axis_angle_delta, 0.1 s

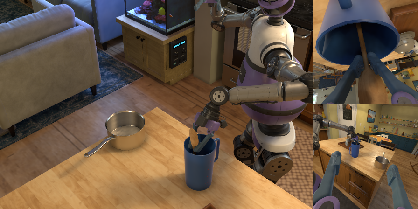R 346 -127 414, 23 97 -7, 96 -24 -12, 100. L 423 644 207, 42 43 -80, -71 70 1, 9. Camera 470 1681 1203, 7 -79 -61, -100 -5 -4

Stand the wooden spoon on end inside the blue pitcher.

right position: 0.0 0.0 0.0
left position: 0.0 0.0 0.0; gripper: 2.4
